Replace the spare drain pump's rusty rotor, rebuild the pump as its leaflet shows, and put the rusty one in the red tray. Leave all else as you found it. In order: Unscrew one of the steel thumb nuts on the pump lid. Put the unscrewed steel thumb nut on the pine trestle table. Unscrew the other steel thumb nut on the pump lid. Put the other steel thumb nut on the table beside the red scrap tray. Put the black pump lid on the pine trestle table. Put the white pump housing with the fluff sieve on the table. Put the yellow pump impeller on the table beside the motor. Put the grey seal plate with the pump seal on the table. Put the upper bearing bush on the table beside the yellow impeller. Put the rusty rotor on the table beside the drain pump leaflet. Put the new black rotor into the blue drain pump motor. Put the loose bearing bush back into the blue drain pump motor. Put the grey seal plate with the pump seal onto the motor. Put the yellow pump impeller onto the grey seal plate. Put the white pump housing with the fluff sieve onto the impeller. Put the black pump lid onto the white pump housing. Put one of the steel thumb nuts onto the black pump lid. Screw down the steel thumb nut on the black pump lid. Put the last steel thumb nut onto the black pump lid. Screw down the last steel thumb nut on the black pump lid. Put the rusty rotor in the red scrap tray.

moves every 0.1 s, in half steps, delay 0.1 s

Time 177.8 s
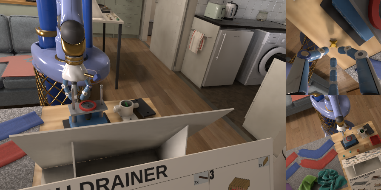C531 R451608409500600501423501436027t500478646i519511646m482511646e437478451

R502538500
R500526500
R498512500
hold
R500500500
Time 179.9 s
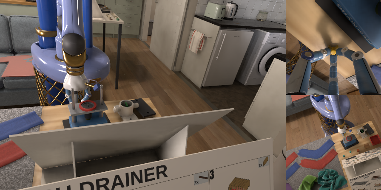C531 R451615409500600501423501436008t500485646i512508646m495503645e439481446

Ri496497498m502499499
hold
hold
R500484500
R500464500
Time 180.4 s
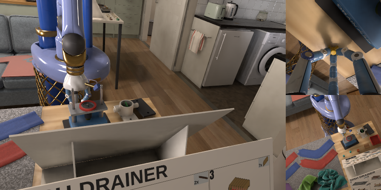C531 R451614409500600501423501436008t500485646i512508646m495503646e439480447

R503434495
R509408487500498500500t500504498i496496497
R518396473i495495497m503498498
R525396459502498500500t500505498m504498498
R532402447502496500500
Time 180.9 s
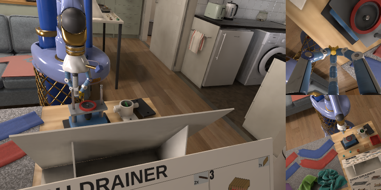C531 R454593405500600500423500436007t500485646i512508646m495503645e435474459

R539406439i495495497
R542416434500496500500
R540432437500496500500e509512469
R531458451500496500500
R521480466
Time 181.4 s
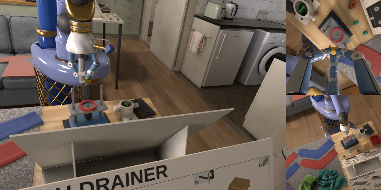C531 R464571389500600501426501433007t500485646i512508646m496503645e436475457

R510494483
R505500495500500500500t500504499i497496498m500499500
R500500500
Rt500504498
hold
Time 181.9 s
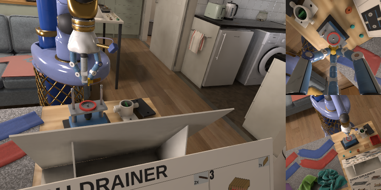C531 R466571387500600501426501432007t500485647i512508646m495503646e437476455

R500500500
R500504500501498496500
R498508500502494491500
R496518499502494489500
R496532499500496490500
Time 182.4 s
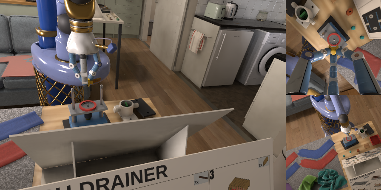C531 R465572387504600502428504431007t500485646i512508646m495503646e436476455

R498550500501498494500
R500566502
R500568500
R500554500t500505498i496494497m502499499
R500536500i495494497m503499498
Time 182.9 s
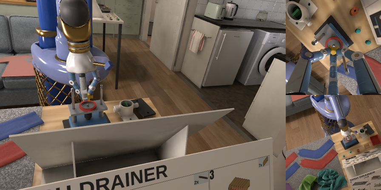C531 R465588387508600503429508430007t500485646i512508646m495503646e437479448

R500524502i496494497m502499499
R500514500t500504498i497495498m501500499
R500506500
hold
Rt500503499i497496498
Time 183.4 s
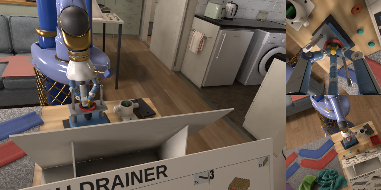C531 R465592387508600502429507430007t500485646i512508646m496503645e438480447

Rm500499500
R500502500t500505498i495495497m501498499
R500506500m502498499
R500510500i495494497
R500510500t500507497i493493496m504498498
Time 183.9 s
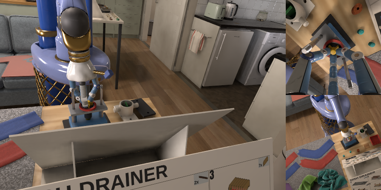C531 R465592387508600502429507430007t500485646i512508646m495502645e438480446

R500508500t500508496i492492495m505497497
Rt500509495i491492494m507496496
Rt499510495i489491493m508496495
Rt499511495i488490493m509495495
Rt499512494i488489492m509495494
Rt499509496i492491494m505497497
R500500500t499506497i494493496m502499499
R500498500t499505498i496494498m501500500
R502496500t500504499i497495498m499500500
R502496500t500503499i498496499
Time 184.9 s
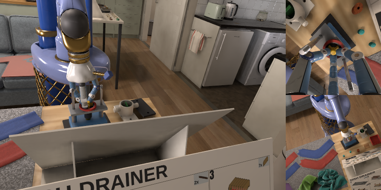C531 R465593387508600502429507430007t500485646i512508646m496503645e438480446

R500494500t500502499i499497499m499500500
R500490500
R500490500t500501499i500497499
R500492500
Rt500501500i499498499
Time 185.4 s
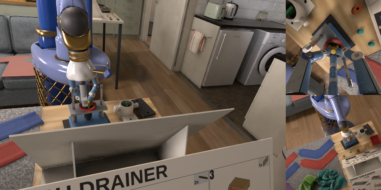C531 R465592387508600502429507430008t500485646i513508646m495503645e438480447

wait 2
Ri500499500
R500498500t500500499i500499500
Rt500499500i501500500m499501500
Rt500498500i502501500m498501500
Rt500497500i503501500m497502500
Rt500496500i503502500m497502500
Rt500495500i504503500m490506501
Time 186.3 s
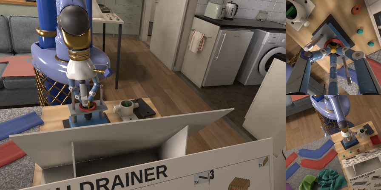C531 R465591387508600502429507430014t500482646i516509646m492504645e438480447

Rt500497500i503502500m490506501
Rm491505501
hold
R500498500
R500496500
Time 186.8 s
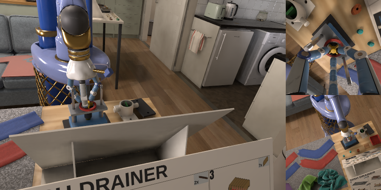C531 R465591387508600502429507430026t500479646i518511647m482510646e438480447

R500486500
R500470500
R500442500
R500412500
R500402502t500494500i505503500m495503500
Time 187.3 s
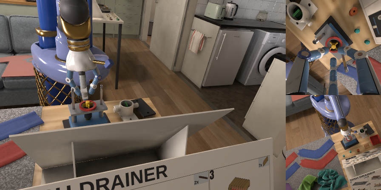C531 R465582387508600502429507430027t500479646i518511647m482510646e437478450

R505412505t500488500i510506500m490506500
R525442517500506502500t500484500i514508500m486509500
R554476536501512504500t500485500i514508500m486508500
R579510555501518506500m490506500
R591534560501520506500t500495500i506503500
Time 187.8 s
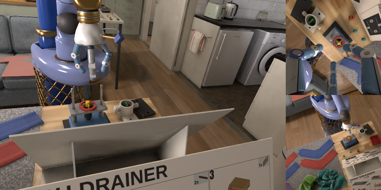C531 R475567394506600501424505436063t500460646i534520647m466520647e437474460

R593554562501522506500
R587566559501520506500
R577578553499518504500
R562590544499514502500
R543582531500510500500
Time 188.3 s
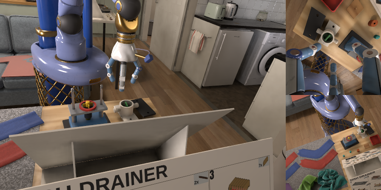C531 R496586409500600501413500450068t500458646i536521647m464521647e449478457

R522562515500506500500
R508536506
R500514502
hold
hold
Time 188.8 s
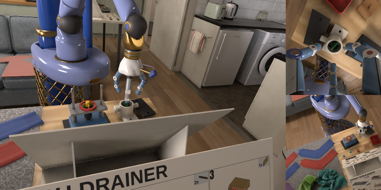C531 R499595411500600501412500452068t500458646i536521647m464521647e454481455

hold
R498510499500496500500
R496524499500494500500
R496538499e507514480
R498546499500496500500
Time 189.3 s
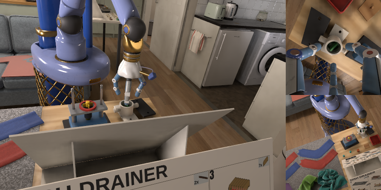C531 R499600411500600501413500450068t500458646i536521647m464521647e455483452

R500540498
R500526500
R500512502
R498504500
hold
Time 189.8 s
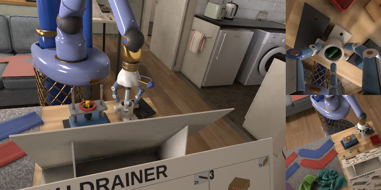C531 R499606411500600501414500449068t500458646i536521647m464521647e457485450

hold
Rt500502500i497499500m502498500
Rt500505500i496498500m504497500
Ri496498500
Rt500505500i496497500m504498500
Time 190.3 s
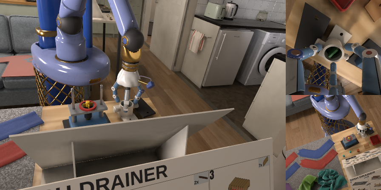C531 R499606411500600501414500449062t500461646i534520647m466519647e457485450

Rt500505500i496497500m504498500
Ri496497500m504498500
Rt500505500i495498500m504498500
Rt500501500i499500500m501500500
Rt500505499i494497498m506497498
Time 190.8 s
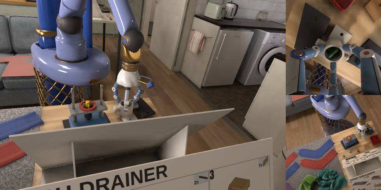C531 R499606411500600501414500449053t500466647i530517647m470517647e457485450

Rt500508497i488493496m512493496
Rt500511497i485491495m515491495
Rt500511497m514492495
hold
Ri487492495
